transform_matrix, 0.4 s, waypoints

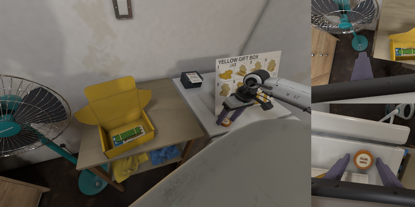R 234 -553 866, -1 0 -100, 30 95 0, 78. L 442 209 1196, 37 0 -93, 0 -100 0, 0. Base. Head -33 46. Camera 137 -44 1368, 58 -38 -72, -55 -84 0
right matrix: -0.954 0.301 -0.005 0.234 0.301 0.954 0.003 -0.553 0.006 0.001 -1.000 0.866; gripper: 0.078
left matrix: 0.927 -0.002 0.374 0.442 -0.002 -1.000 0.000 0.209 0.374 0.000 -0.927 1.196; gripper: 0.000
base: 0.000 0.000 0.000
head: -0.581 0.800

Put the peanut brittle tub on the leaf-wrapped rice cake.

right matrix: -0.954 0.301 -0.002 0.234 0.301 0.954 0.002 -0.553 0.003 0.001 -1.000 0.864; gripper: 0.073
left matrix: 0.928 -0.001 0.374 0.442 -0.001 -1.000 0.000 0.210 0.374 0.000 -0.928 1.195
head: -0.582 0.799
